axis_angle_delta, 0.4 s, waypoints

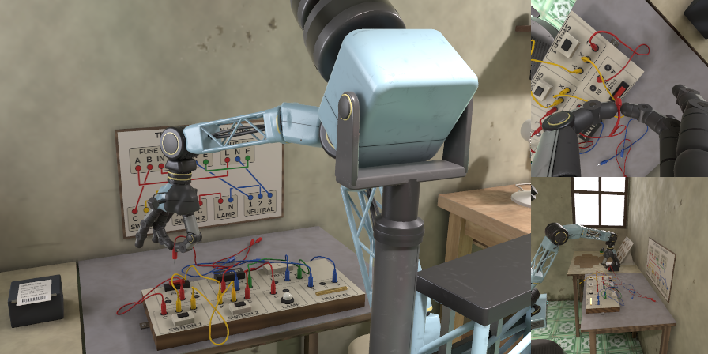R 708 189 977, 0 13 -99, 91 40 6, 4, tips 0 -16 158, 30 95 176, 0 12 161, -30 95 176. Camera -469 645 1519, 82 -51 -27, -53 -85 0

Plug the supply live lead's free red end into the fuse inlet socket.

position: -4.6 -2.0 -0.8; rotation: -0.11 0.05 -0.99 28.6; gripper: 0.0; thumb: 0.0 1.5 -1.0; index: 0.0 0.0 0.0; middle: 0.0 -2.4 -1.6
